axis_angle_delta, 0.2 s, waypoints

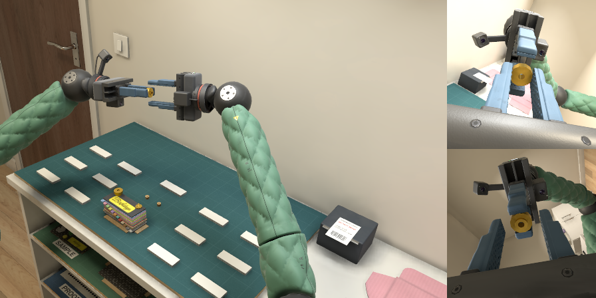R 659 474 1174, -48 87 -12, -13 -21 -97, 42. L 648 493 1173, 48 -87 12, -87 -45 21, 23. Camera 144 -369 1606, 58 64 -51, 77 -64 6

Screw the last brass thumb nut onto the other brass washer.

right position: 1.1 -2.0 0.2; rotation: -0.69 -0.46 -0.56 0.9
left position: 0.0 -0.1 -0.4; rotation: 0.98 0.21 -0.01 2.0; gripper: 1.9
